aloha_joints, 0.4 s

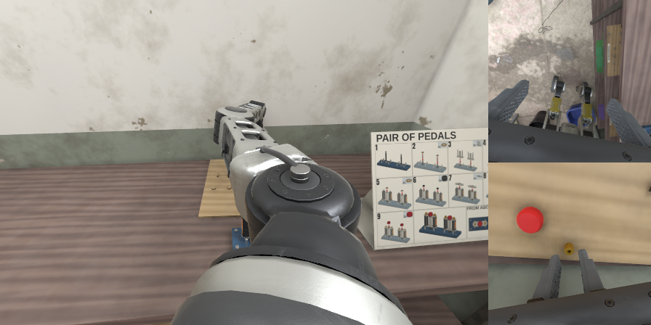R joints 84 56 106 36 92 71 138, 238 -801 49, 14 -17 -98, 79 61 0, 26. L joints 136 21 -114 76 -48 97 -131, 452 109 357, 0 0 -100, 0 -100 0, 110. Torso joints 413. Base. Head -74 32. Camera 64 -86 458, 23 -82 -52, -96 -27 0
[2.379, 0.366, -1.984, 1.325, -0.836, 1.695, -2.295, 1.00, 1.463, 0.979, 1.846, 0.624, 1.604, 1.246, 2.416, 0.23, 0.413, 0.000, 0.000, 0.000, -1.299, 0.550]

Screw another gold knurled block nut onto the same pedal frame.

[2.379, 0.366, -1.984, 1.325, -0.836, 1.695, -2.295, 1.00, 1.391, 0.994, 1.913, 0.585, 1.613, 1.214, 2.428, 0.23, 0.413, 0.000, 0.000, 0.000, -1.297, 0.550]
